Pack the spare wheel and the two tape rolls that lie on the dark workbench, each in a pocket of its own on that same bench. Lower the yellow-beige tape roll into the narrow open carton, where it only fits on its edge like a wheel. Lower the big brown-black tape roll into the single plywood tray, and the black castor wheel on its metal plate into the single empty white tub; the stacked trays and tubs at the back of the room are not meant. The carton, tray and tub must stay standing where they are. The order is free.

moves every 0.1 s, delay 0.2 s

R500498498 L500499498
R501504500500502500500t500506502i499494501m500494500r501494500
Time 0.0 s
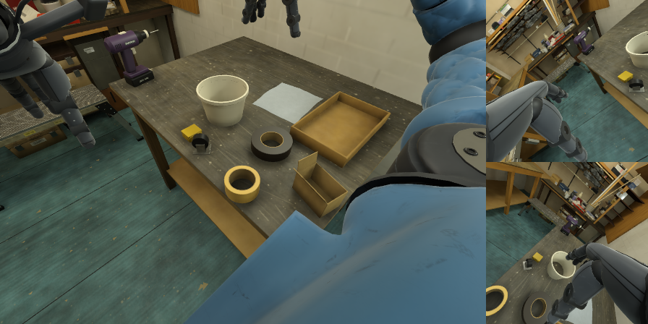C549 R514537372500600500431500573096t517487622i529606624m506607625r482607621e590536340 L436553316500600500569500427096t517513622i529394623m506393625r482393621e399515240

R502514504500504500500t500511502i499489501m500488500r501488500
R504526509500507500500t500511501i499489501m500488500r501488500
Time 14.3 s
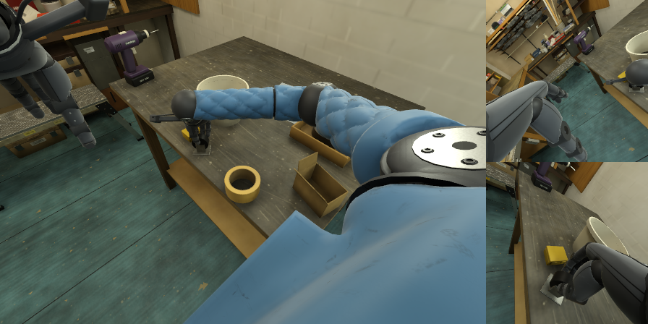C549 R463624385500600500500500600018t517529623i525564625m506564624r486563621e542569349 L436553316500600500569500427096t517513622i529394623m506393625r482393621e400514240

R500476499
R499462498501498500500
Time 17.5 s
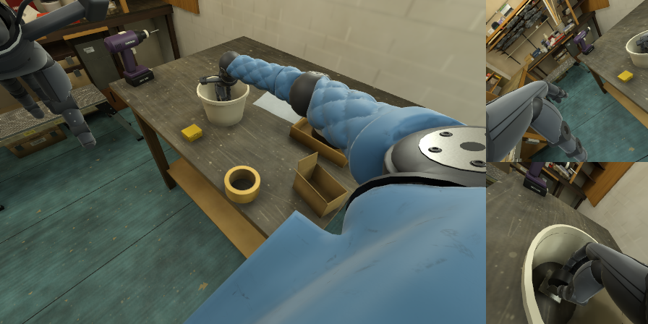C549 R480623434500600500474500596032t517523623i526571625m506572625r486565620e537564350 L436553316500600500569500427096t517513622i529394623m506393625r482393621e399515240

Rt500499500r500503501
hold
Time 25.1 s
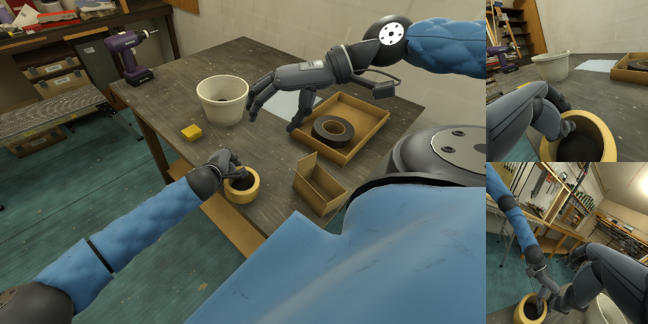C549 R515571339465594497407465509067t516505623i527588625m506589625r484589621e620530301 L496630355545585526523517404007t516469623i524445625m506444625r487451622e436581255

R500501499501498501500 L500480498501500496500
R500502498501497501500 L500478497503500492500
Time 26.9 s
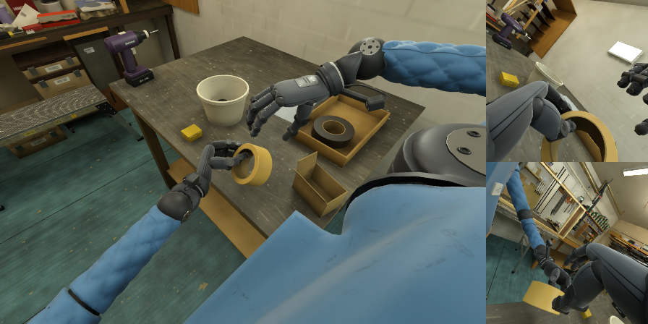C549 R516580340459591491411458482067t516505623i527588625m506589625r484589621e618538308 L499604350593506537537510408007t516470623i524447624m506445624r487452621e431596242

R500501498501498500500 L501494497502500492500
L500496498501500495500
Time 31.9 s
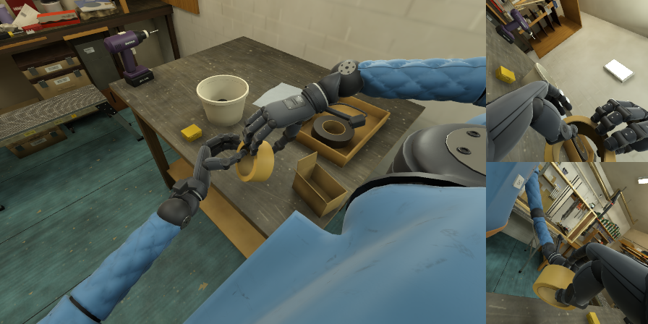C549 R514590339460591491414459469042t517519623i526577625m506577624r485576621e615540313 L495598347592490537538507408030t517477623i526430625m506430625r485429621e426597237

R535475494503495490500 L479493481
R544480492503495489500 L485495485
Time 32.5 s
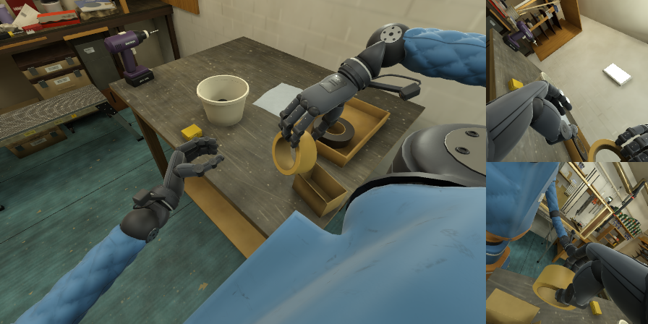C549 R539581337480598495412480458042t517519623i526577625m506577624r485576621e622535298 L483594339592490538538507408030t517477623i526430625m506430625r485429621e415598230

R526519495503494489500
R512520497502496492500
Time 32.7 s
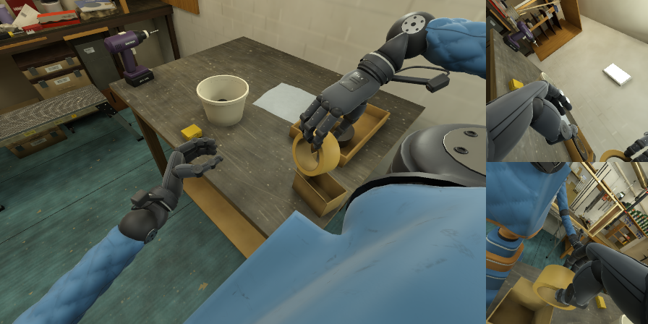C549 R549582336489599497412489454042t517519623i526577625m506577624r485576621e623533294 L483594339592490537538507408030t517477623i526430625m506430625r485429621e415598230

R503514498502498495500
R500505498
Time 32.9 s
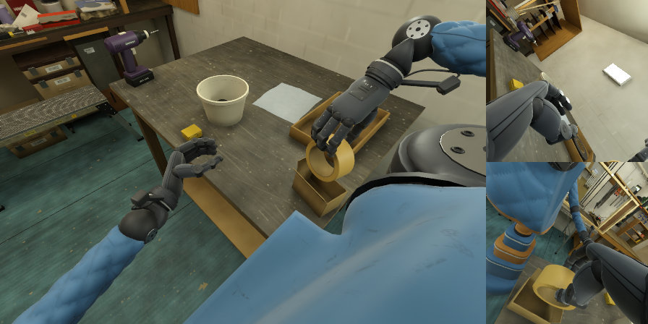C549 R554587335497600499413497450042t517519623i526577625m506577624r485576621e623532294 L483594339592490537538507408030t517477623i526430625m506430625r485429621e415598230

L500498498
hold
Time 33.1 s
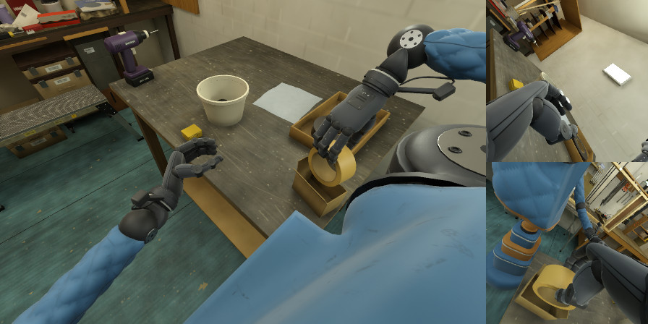C549 R555590335500600500414500449042t517519623i526577625m506577624r485576621e622532294 L483594339592490537538507408030t517477623i526430625m506430625r485429621e415598230

hold
R499507499500499500500
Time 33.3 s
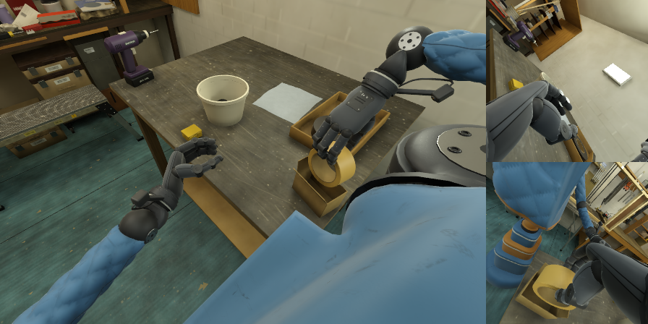C549 R555590335500600500414500449042t517519623i526577625m506577624r485576621e622532294 L483594339592490537538507408030t517477623i526430625m506430625r485429621e415598230

R499515499501498499500
R500521499e498505507
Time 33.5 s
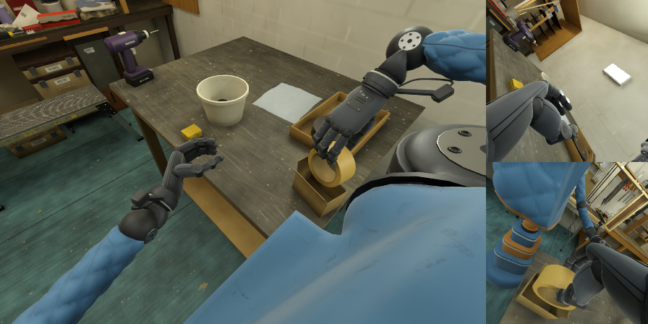C549 R555590335500600500414500449042t517519623i526577625m506577624r485576621e622532295 L483594339592490537538507408030t517477623i526430625m506430625r485429621e415598230

R500524498
R500525498
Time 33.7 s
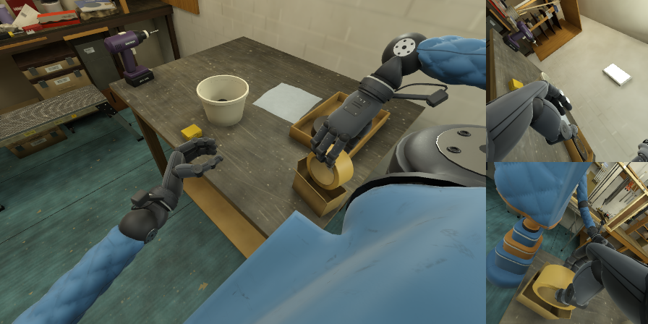C549 R555595335501600501415501448042t517519623i526577625m506577624r485576621e622533296 L483594339592490537538507408030t517477623i526430625m506430625r485429621e415598230

R500525498
R500523499
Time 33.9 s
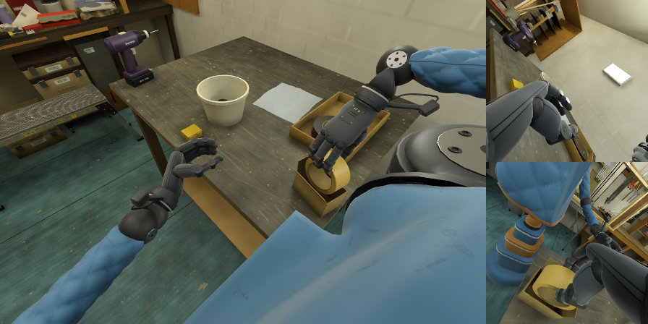C549 R554601335501600501415501448042t517519623i526577625m506577624r485576621e622534297 L483594339592490537538507408030t517477623i526430625m506430625r485429621e415598230

R500519499
R500514499
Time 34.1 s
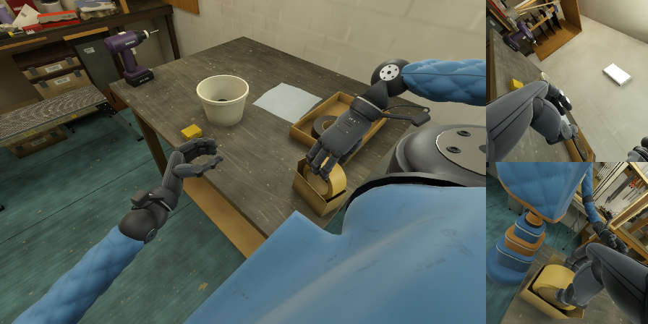C549 R555607335501600501415501448042t517519623i526577625m506577624r485576621e621534299 L483594339592490537538507408030t517477623i526430625m506430625r485429621e415598230

R500510498t503528493i499484497m500491498r500496499
R500504498t501510499i500494500m500497500r500499500
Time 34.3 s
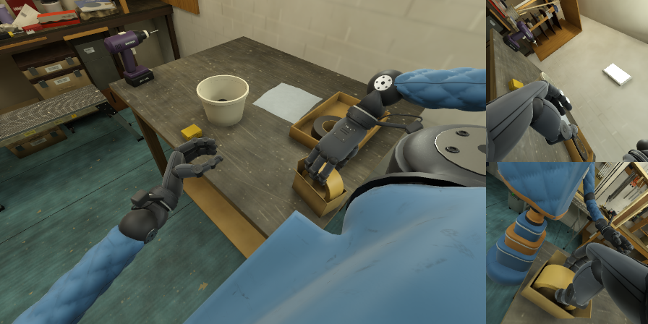C549 R554611335501600500415501447042t517519623i526577625m506577624r485576621e621535301 L483594339592490537538507408030t517477623i526430625m506430625r485429621e415598230

Rt500499500i500501500m500501500r500501500
Rt500499500i500501500m500502500r500502500
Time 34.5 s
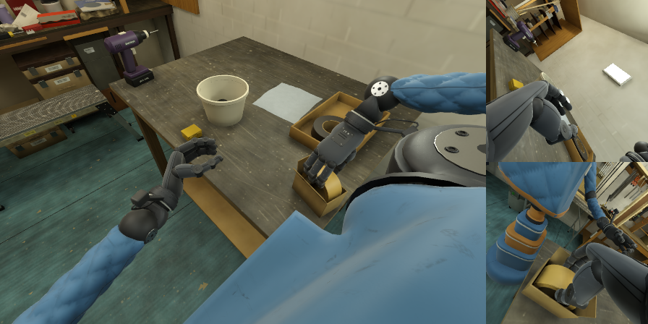C549 R554613335501600501415501448042t517518624i526577625m506577624r485576621e621535301 L483594339592490537538507408030t517477623i526430625m506430625r485429621e415598230

Rt500499500i500502500m500502500r500502500
Rt500499500i500502500m500503500r500503500
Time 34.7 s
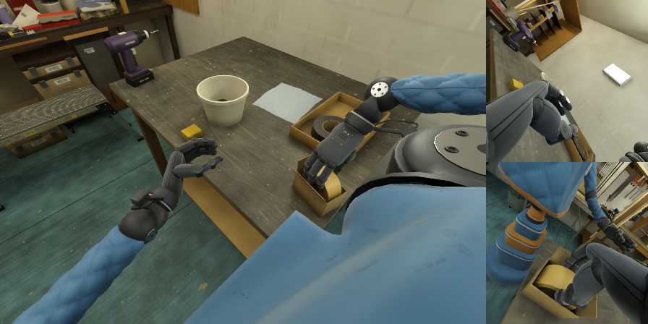C549 R555613336501600501415501448045t517516624i526578625m506578625r485577621e621535301 L483594339592490537538507408030t517477623i526430625m506430625r485429621e415598230

Rt500494500i501506500m500505500r500505500
Rm500504500
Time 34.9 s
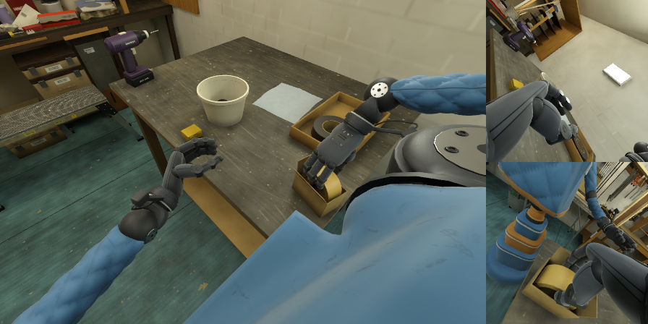C549 R555614335501600501415501448047t517515624i526579625m506579625r485578621e621535301 L483594339592490537538507408030t517477623i526430625m506430625r485429621e415598230

Rt500497500i500503500m500501500r500502500
Ri500498500m500499500
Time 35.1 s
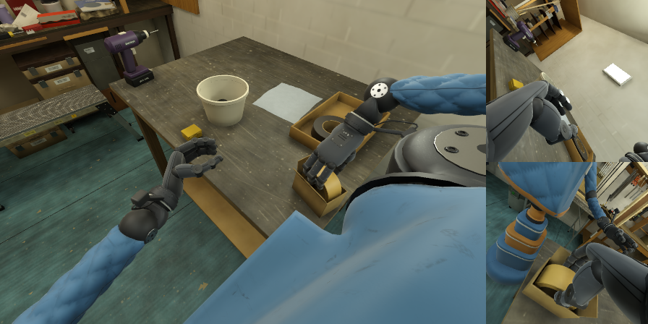C549 R555614335501600501415501447052t517513624i527582625m506582625r484581621e621535301 L483594339592490537538507408030t517477623i526430625m506430625r485429621e415598230

Rt500501500r500499500
Ri500498500
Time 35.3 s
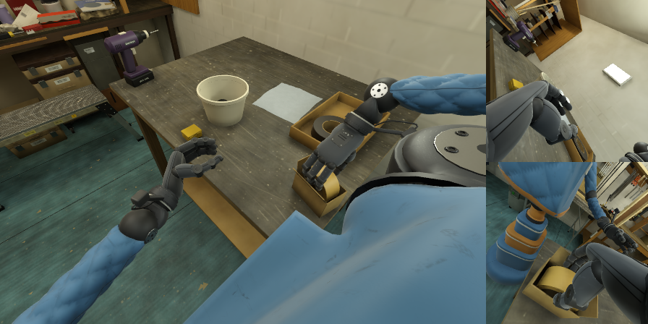C549 R555614335501600501415501447056t517511624i527584625m506582625r484582621e621535301 L483594339592490537538507408030t517477623i526430625m506430625r485429621e415598230

hold
hold
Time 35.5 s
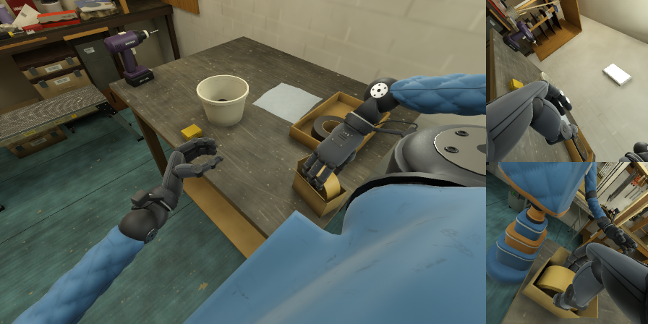C549 R555614335501600501415501447054t517511624i527582625m506582625r484582621e621535301 L483594339592490537538507408030t517477623i526430625m506430625r485429621e415598230

hold
R500488499
R500476499t500497500i500503500m500503500r500503500
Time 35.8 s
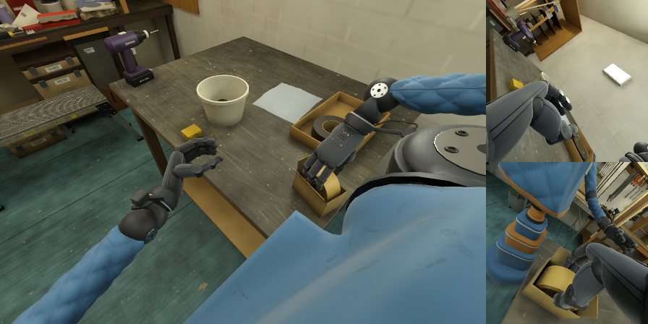C549 R555614335501600501415501447053t517511624i527581625m506582625r484582621e621535301 L483594339592490537538507408030t517477623i526430625m506430625r485429621e415598230

R500464498t500493500i501508500m500508500r499508500
R500456498t500493500e502499491
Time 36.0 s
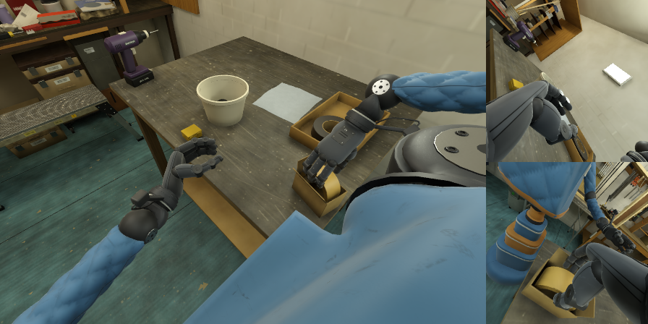C549 R555609335501600501415501448054t517511624i527582625m506582625r484582621e621534299 L483594339592490537538507408030t517477623i526430625m506430625r485429621e415598230

R499454499e501500494
R500456499e501498495
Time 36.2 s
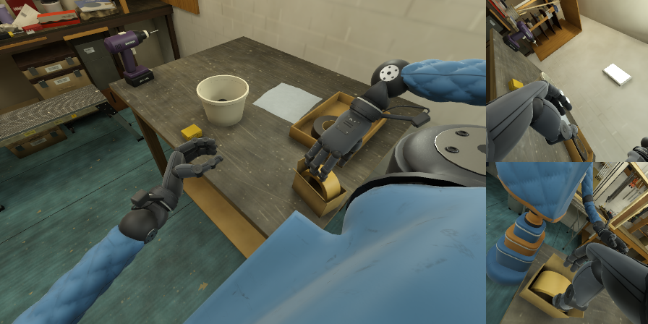C549 R555599335501600501415501448065t517506624i527588625m506588625r484588621e622533297 L483594339592490537538507408030t517477623i526430625m506430625r485429621e415598230

R500465498e500499498
R500476498
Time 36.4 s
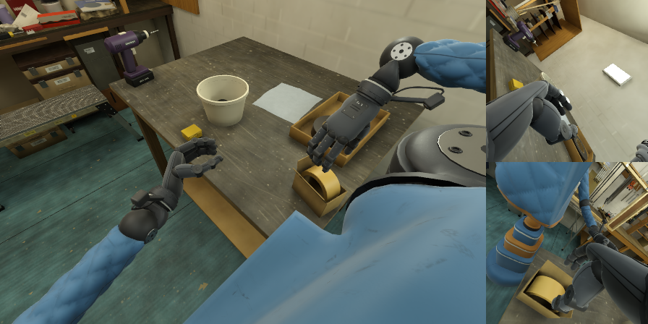C549 R554590335501600501415501448068t517505624i527589625m506589625r484589621e622533295 L483594339592490537538507408030t517477623i526430625m506430625r485429621e415598230

R500487499
R500495499
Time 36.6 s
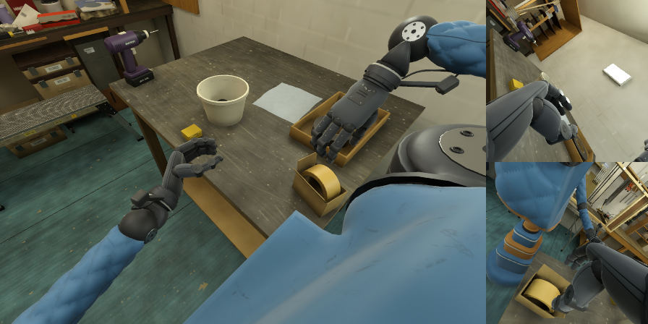C549 R554585335501600501415501447068t517504624i527589625m506589625r484590621e623533294 L483594339592490537538507408030t517477623i526430625m506430625r485429621e415598230

hold
hold
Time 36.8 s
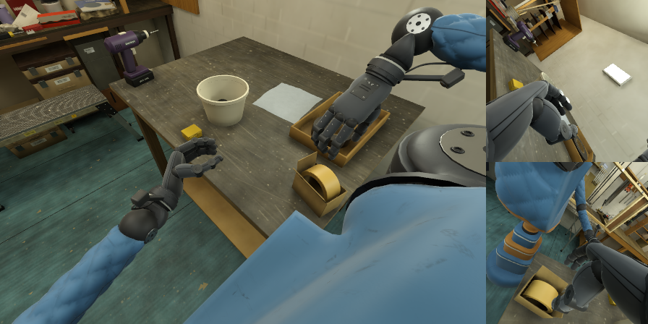C549 R555584335501600501415501448068t517504624i527589625m506589625r484590621e622533295 L483594339592490537538507408030t517477623i526430625m506430625r485429621e415598230

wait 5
R500499498500499500500
hold
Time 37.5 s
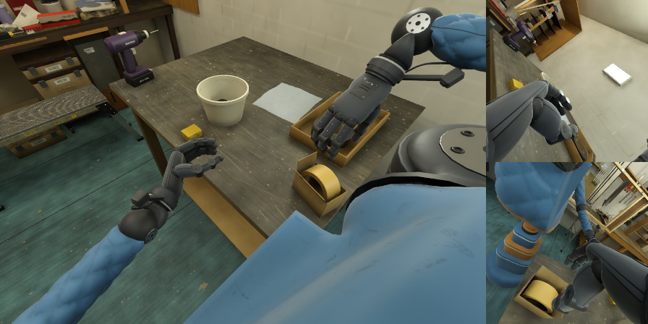C549 R554584335501600501415501448068t517504624i527589625m506589625r484590621e622533295 L483594339592490537538507408030t517477623i526430625m506430625r485429621e415598230

R500498499
hold
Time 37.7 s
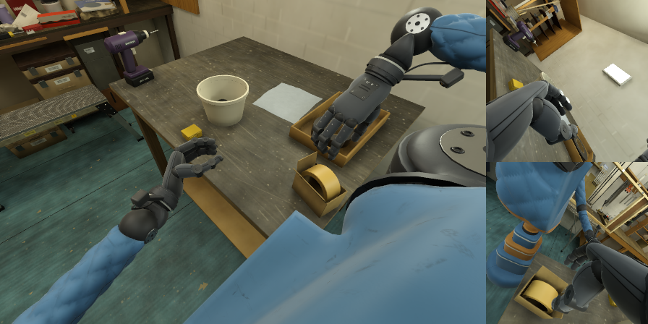C549 R554584335501600501415501447068t517504624i527589625m506589625r484590621e622533295 L483594339592490537538507408030t517477623i526430625m506430625r485429621e415598230

hold
R500499498
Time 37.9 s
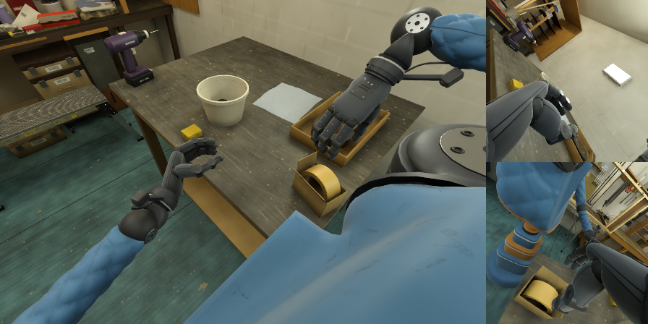C549 R554584336501600501415501447068t517504624i527589625m506589625r484590621e622533295 L483594339592490537538507408030t517477623i526430625m506430625r485429621e415598230

hold
hold
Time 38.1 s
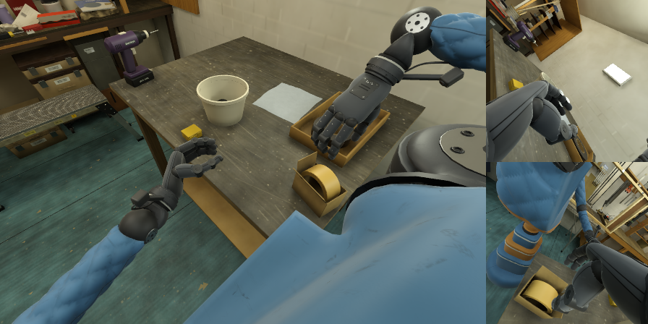C549 R554584335501600501415501447068t517504624i527589625m506589625r484590621e622533295 L483594339592490537538507408030t517477623i526430625m506430625r485429621e415598230

done
